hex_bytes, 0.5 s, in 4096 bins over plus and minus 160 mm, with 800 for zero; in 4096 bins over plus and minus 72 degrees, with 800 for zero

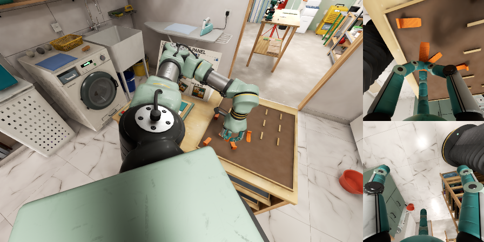R 458 376 -423, 0 100 0, -33 0 95, 142, tips 0 -82 147, 71 41 147, -71 41 147. L 217 546 362, 2 100 -1, 21 1 98, 2, tips 0 8 145, 7 -1 145, -9 -7 146. Base. Head 71 50. Camera 643, 0 76 64, 100 0 0

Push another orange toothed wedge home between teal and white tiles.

8028067FD800800800000800800800800800800800800800D80C007D58067DC764F988008008007F37F28007FF80E7F4800800800800800
